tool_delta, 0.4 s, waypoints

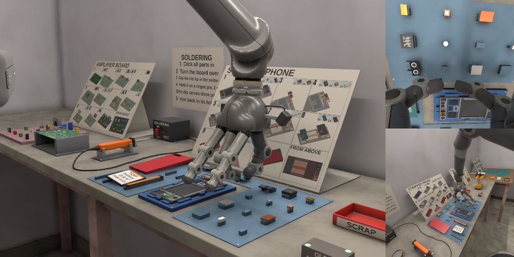R 102 263 824, -5 100 -4, -73 -6 -68, 17, tips 0 -22 159, 30 125 157, 0 18 160, -30 125 157. Base. Camera 308, 0 19 98, 100 0 0

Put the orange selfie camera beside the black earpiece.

R600492508506500499499t500501499i500500500m500500500r500500500 B500500500
